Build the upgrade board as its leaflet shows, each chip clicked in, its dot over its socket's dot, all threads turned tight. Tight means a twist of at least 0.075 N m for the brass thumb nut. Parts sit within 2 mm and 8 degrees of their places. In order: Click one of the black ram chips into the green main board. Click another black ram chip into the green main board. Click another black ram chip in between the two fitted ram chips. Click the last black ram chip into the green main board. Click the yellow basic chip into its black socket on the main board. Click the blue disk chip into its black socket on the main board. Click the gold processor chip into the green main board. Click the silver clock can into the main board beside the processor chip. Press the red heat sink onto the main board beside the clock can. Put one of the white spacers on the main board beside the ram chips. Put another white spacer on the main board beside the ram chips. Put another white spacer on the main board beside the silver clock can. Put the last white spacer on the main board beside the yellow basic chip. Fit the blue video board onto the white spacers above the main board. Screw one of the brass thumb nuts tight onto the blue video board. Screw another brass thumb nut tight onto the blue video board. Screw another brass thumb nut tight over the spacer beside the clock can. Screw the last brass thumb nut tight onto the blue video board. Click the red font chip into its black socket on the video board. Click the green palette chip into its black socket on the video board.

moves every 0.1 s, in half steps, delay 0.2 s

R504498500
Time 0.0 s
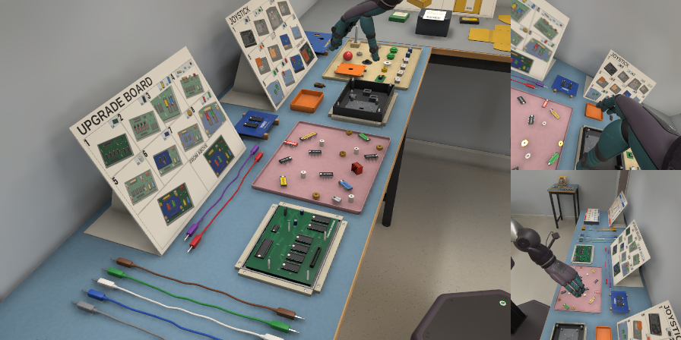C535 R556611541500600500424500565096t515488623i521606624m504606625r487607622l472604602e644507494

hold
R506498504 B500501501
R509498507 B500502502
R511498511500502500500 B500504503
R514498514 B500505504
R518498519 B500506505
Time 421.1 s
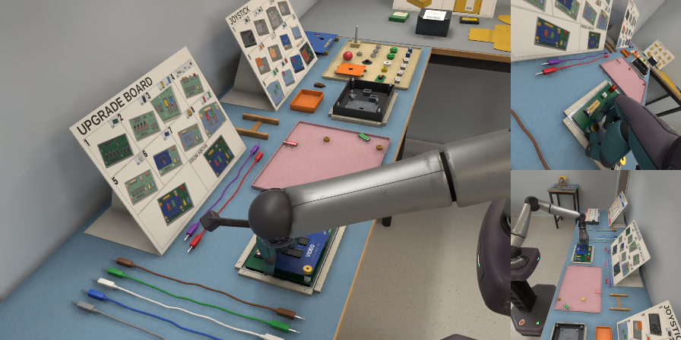C535 R502664417500600500508500600008t517531606i518563608m506544574r490540566l478539560e585582379

Ri500497500
Rt501500499i501497498
Rt501504498i501496497m500500497r500501498l501500497
Rt501507497i501494496r500500497
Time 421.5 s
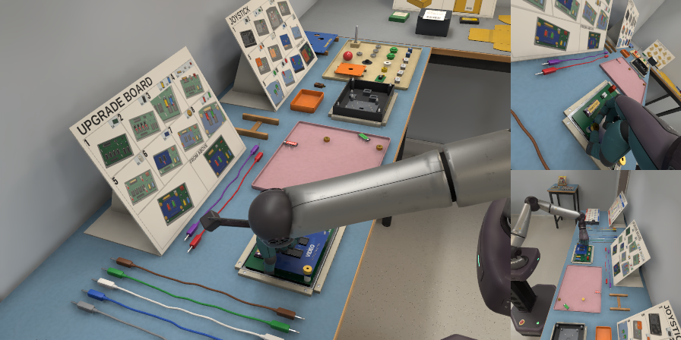C535 R502664417500600500509500600006t517530606i518559609m506544574r490540566l478539560e585582379

Rm500500497
Rt500506498i501492497m500500497r500500497l501500497
Rm500500497r500500497
Rm500500497
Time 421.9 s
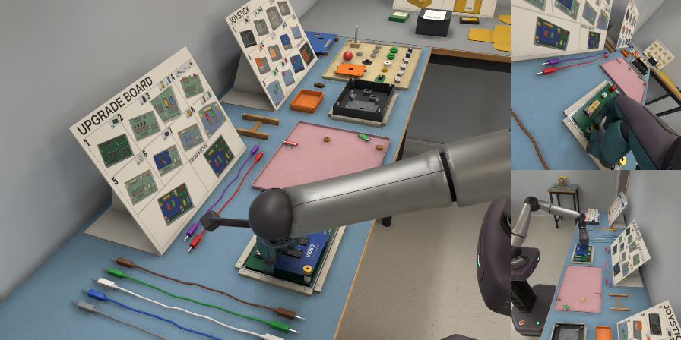C535 R502664417500600500508500600003t518533606i518559608m506544570r490540563l479539556e585582379

Rm500500497r500500497l500500498
hold
Rm500500497r500501497l500500498
hold
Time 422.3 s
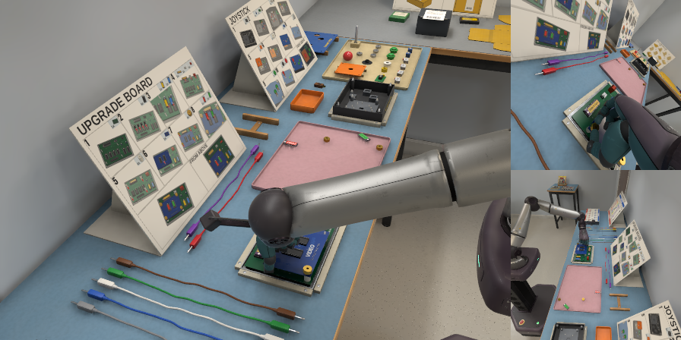C535 R502664417500600500509500600003t518533606i518559609m506544566r490540559l479539553e585582379

Rm500500497l500501498
hold
Rm500501498r500501499
hold
Rl500501499
Rr499501499
hold
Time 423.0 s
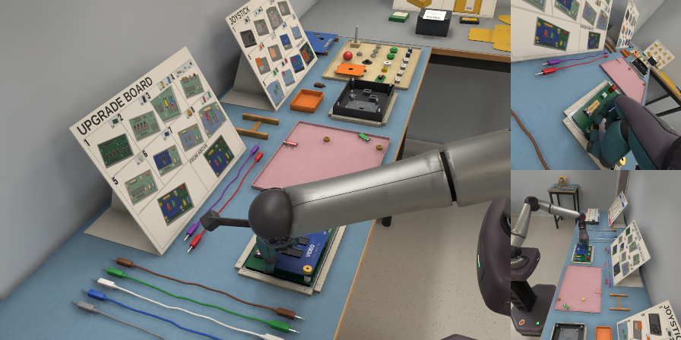C535 R502664417500600500508500600004t518533606i518559609m506545563r490542556l478541551e585582379

hold
Ri501496498m500500501r500499501l500500501
Rt500499500i500504500m500500502r501499502l500499502
Rt500498500i501505500m500500503r501499503
Rt496498500i504503500r500500503l501499502
Rt492499500i507500500m500500503l501500502
Rt490501500i509497500r500500502
Rt492503500i507496500
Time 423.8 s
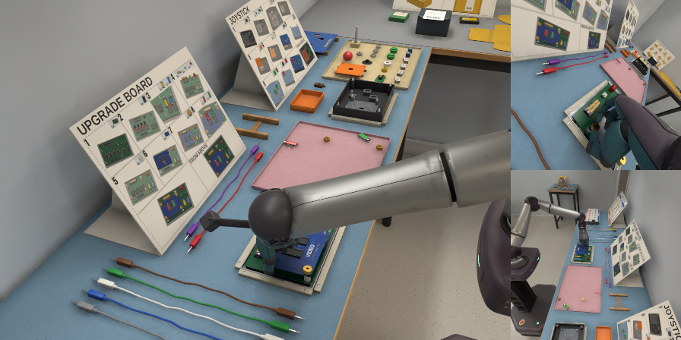C535 R502664417500600500508500600008t514531606i522563609m506545566r490541560l478540553e585582379

Rt498505499i502494499m500500501l500500501
Rt503508498i497491497r500500501
Rt506510497i494490496m500500501
Rt507507499
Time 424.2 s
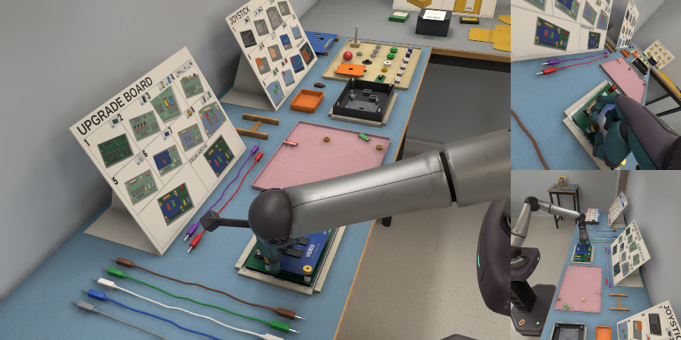C535 R502664417500600500508500600002t508535606i528558608m506545567r491541561l479540554e585582379

Rt507506498r500500501l500500501
Ri496493496m500500501
Rt508506496
Rt508506496i496493495
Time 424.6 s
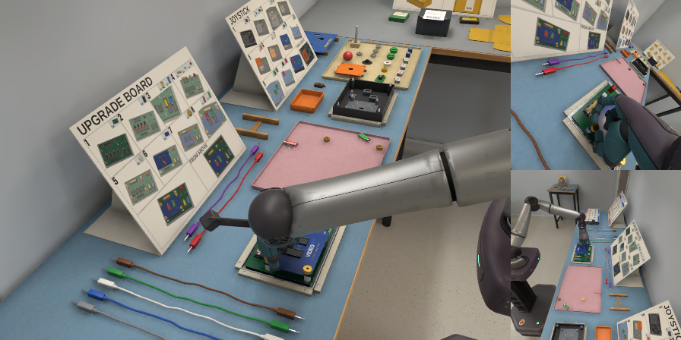C535 R502664417500600500508500600000t510536607i526557609m506545568r491541562l478540555e585582379

Rt509506496i496493495
Rt509507496
Rt509507496
Rt508508496i499492496
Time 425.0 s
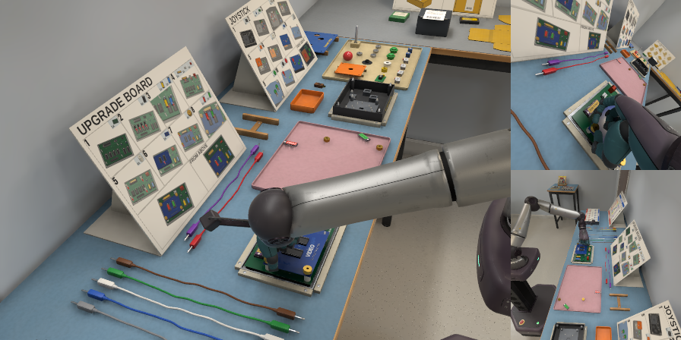C535 R502664417500600500508500600002t512535606i521559609m506545569r491541562l478540556e585582379

Rt506498500i498501500
Rt506497500i498504500
Rt505496500i499505500
Rt500498499i502503499
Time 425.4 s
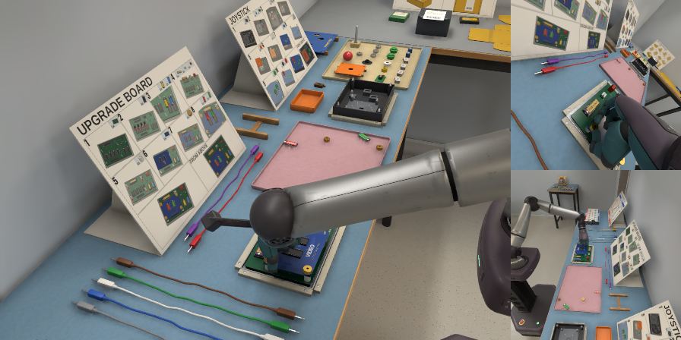C535 R502664417500600500508500600005t517533606i518560609m506545569r491541562l478540556e585582379

Rt494500500i506501500
Rt489502500i509498500
Rt489502500i509496500r500499501
Rt494503500i505495499
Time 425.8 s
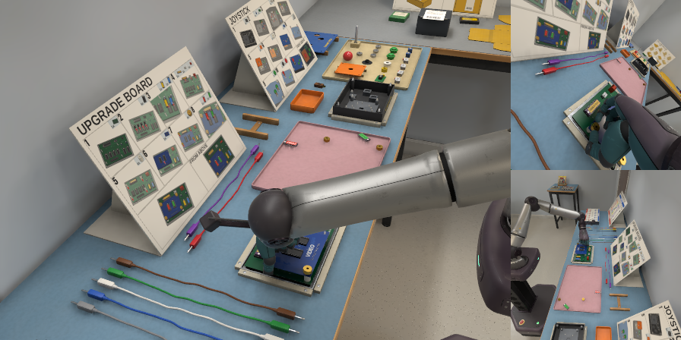C535 R502664417500600500508500600007t513531606i523563609m506545569r491541562l478540556e585582379

Rt501506499i499492498
Rt506510498i495490497
Rt507508498i494491497
hold
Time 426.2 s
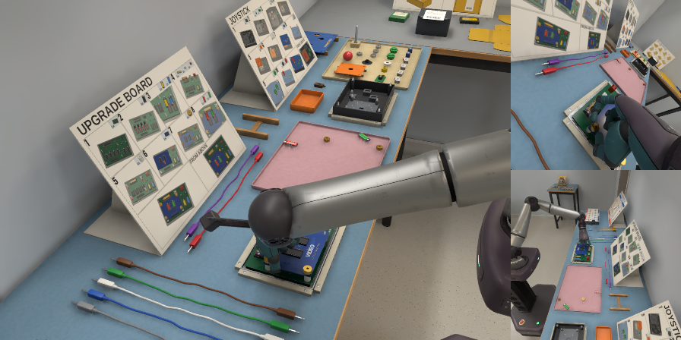C535 R502664417500600500508500600000t509536606i527556608m506545569r491540563l478540556e585582379

Rt507506497i496493496
Ri496493495
Rt508506496
Rt508507496i496493495
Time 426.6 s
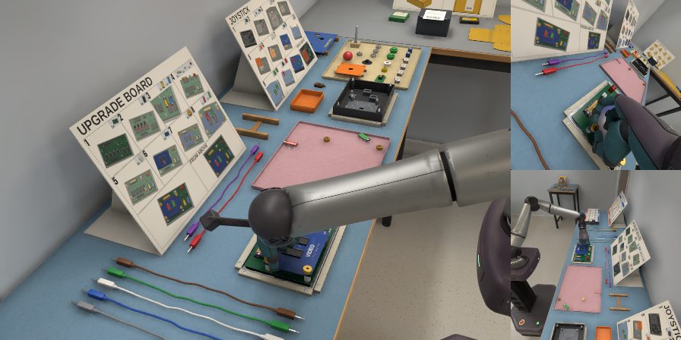C535 R502664417500600500508500600000t510536607i525557609m506545569r491540563l478540556e585582379

Rt509507496i497493495
Rt509508496i497492495
hold
Rt505508496
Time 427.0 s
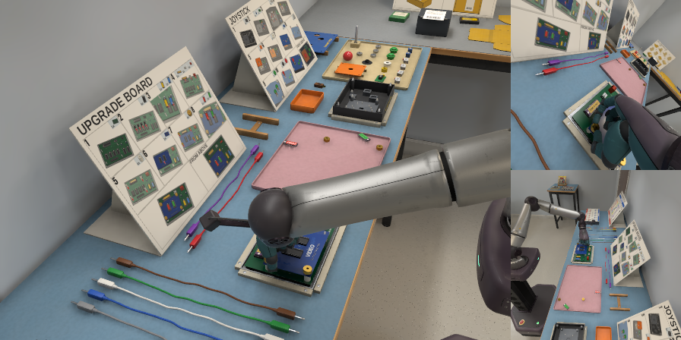C535 R501664417500600500508500600002t513534606i521559609m506545569r491540563l478540556e585582379

Rt505504497i501495497
Rt504499499i500502499
Rt504497500i499505500
hold
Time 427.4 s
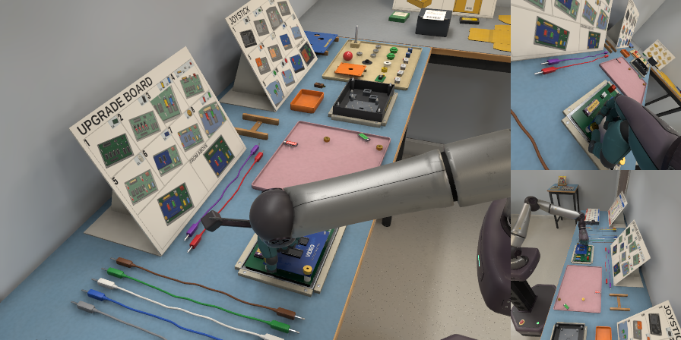C535 R502664417500600500508500600004t517534606i518560609m506545569r491540563l478540556e585582379

hold
Rt500499500i500501500
hold
hold
Rt499499500i500501499m500500502r500500502l500500501
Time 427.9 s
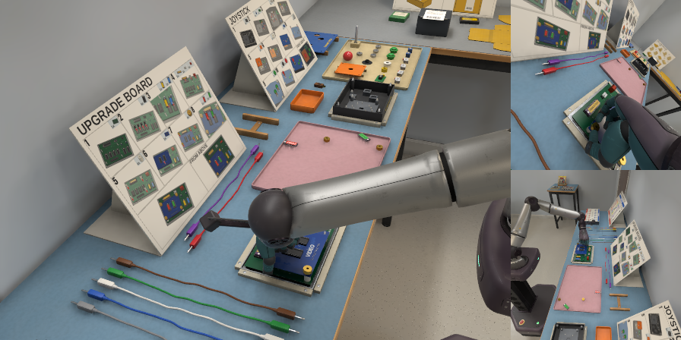C535 R502664417500600500508500600010t518530606i518564608m506545570r491540564l478540557e585582379

Rt499498500l501498503
Rt499499500m500500502
Rt499498500i500502499m500500502r499500502l501499503
Ri500501500m500500502
Rm500500502
hold
Rm500499501
Rm500499501
hold
Rm500500501
R502496502
R504488502
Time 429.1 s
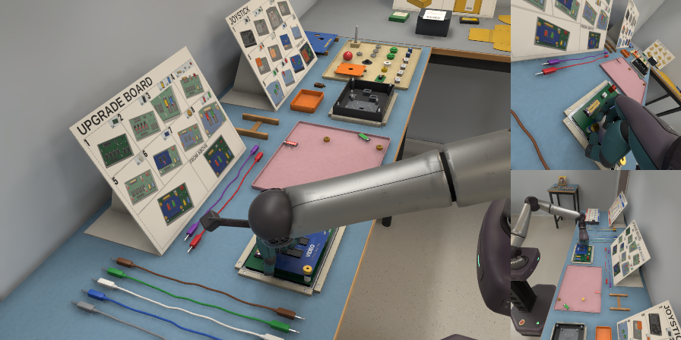C535 R502664417500600500508500600012t517528606i518566608m506544574r490540566l479539560e585582379

R504478506500498500500
R509470517500494500500
R514466535500488500500t500499500i500501500
R524466563500482500500
R531468586500474500500
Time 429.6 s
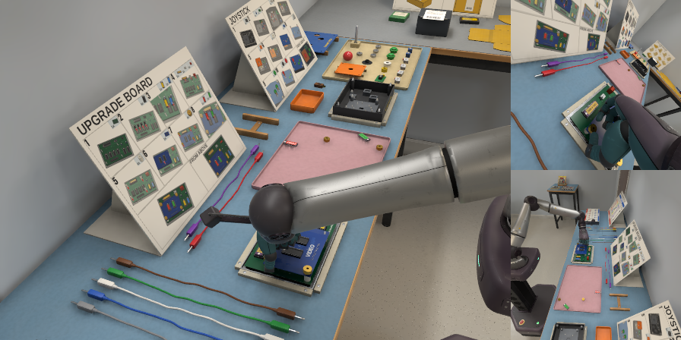C535 R502661418500600500507500600012t517528606i518566608m506544574r490540566l479539560e587579381

R541474608500468500500
R545478619500462500500
R548484625500460500500
R548486627500460502500
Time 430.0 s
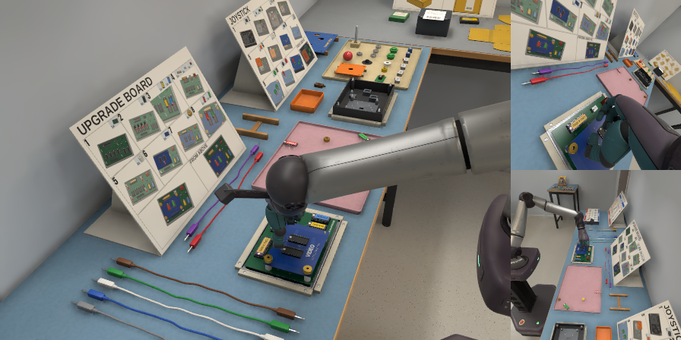C535 R508656435500600499489501599013t517527606i518567608m506544574r490540566l479539560e593569387

R548490629500460502500
R548492629500460502500
R548496629500460500500
R548498629502460500500
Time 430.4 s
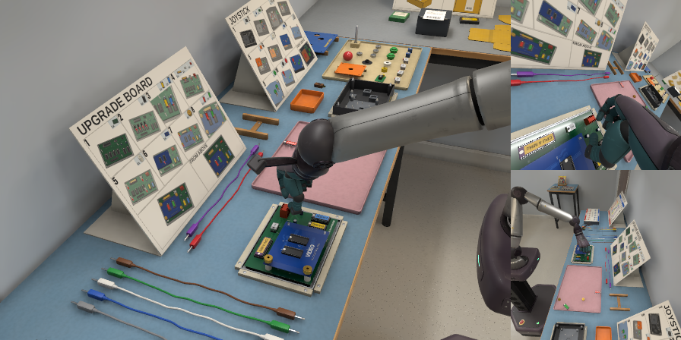C535 R514654453500600499470501595013t517527606i518567608m506544574r490540566l479539560e598560399

R546498627502460502500
R546500627502460502500
R546502625500460502500
R546502625500462500500e517482605
